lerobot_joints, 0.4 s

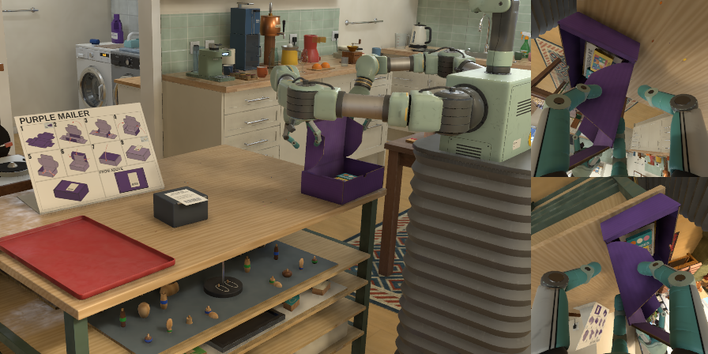R joints 98 35 -101 74 -80 83 60, 586 -142 1073, -5 49 -87, -60 68 42, 60, tips 0 -39 147, 33 19 146, -33 19 146. L joints 90 32 -87 78 -94 88 71, 582 97 1074, -3 -49 -87, 58 70 -41, 60, tips 0 38 147, 33 -18 146, -33 -19 147. Torso joints 440. Base. Camera -669 1713 1587, 63 -71 -30, -74 -67 3
{"right_j1.pos": 97.8, "right_j2.pos": 35.4, "right_j3.pos": -101.5, "right_j4.pos": 74.1, "right_j5.pos": -79.8, "right_j6.pos": 83.3, "right_j7.pos": 60.1, "right_grip.pos": 43, "right_thumb_x.pos": 0.0, "right_thumb_y.pos": -38.5, "right_thumb_z.pos": 146.7, "right_index_x.pos": 33.4, "right_index_y.pos": 18.6, "right_index_z.pos": 146.3, "right_middle_x.pos": -32.6, "right_middle_y.pos": 19.4, "right_middle_z.pos": 146.2, "left_j1.pos": 90.4, "left_j2.pos": 32.4, "left_j3.pos": -86.9, "left_j4.pos": 77.5, "left_j5.pos": -94.2, "left_j6.pos": 88.1, "left_j7.pos": 70.9, "left_grip.pos": 42, "left_thumb_x.pos": 0.0, "left_thumb_y.pos": 38.3, "left_thumb_z.pos": 146.7, "left_index_x.pos": 33.1, "left_index_y.pos": -18.2, "left_index_z.pos": 146.2, "left_middle_x.pos": -33.1, "left_middle_y.pos": -19.1, "left_middle_z.pos": 146.5, "t1.pos": 440.0, "forward.pos": 0.0, "left.pos": 0.0, "turn_left.pos": 0.0}

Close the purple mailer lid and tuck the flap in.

{"right_j1.pos": 91.0, "right_j2.pos": 48.7, "right_j3.pos": -96.4, "right_j4.pos": 96.3, "right_j5.pos": -80.4, "right_j6.pos": 60.3, "right_j7.pos": 62.7, "right_grip.pos": 43, "right_thumb_x.pos": 0.0, "right_thumb_y.pos": -37.9, "right_thumb_z.pos": 146.4, "right_index_x.pos": 33.5, "right_index_y.pos": 18.9, "right_index_z.pos": 146.3, "right_middle_x.pos": -33.1, "right_middle_y.pos": 18.8, "right_middle_z.pos": 147.2, "left_j1.pos": 80.4, "left_j2.pos": 44.0, "left_j3.pos": -80.1, "left_j4.pos": 99.9, "left_j5.pos": -98.2, "left_j6.pos": 67.7, "left_j7.pos": 76.0, "left_grip.pos": 43, "left_thumb_x.pos": 0.0, "left_thumb_y.pos": 38.5, "left_thumb_z.pos": 146.8, "left_index_x.pos": 32.8, "left_index_y.pos": -19.5, "left_index_z.pos": 146.4, "left_middle_x.pos": -33.4, "left_middle_y.pos": -19.2, "left_middle_z.pos": 146.6, "t1.pos": 440.8, "forward.pos": 0.0, "left.pos": 0.0, "turn_left.pos": 0.0}
